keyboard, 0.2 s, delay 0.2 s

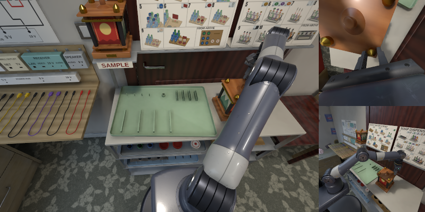R 491 496 587, 0 100 0, -61 0 79, 31. Base. Camera 691, 0 78 62, 100 0 0

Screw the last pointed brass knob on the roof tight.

> x11
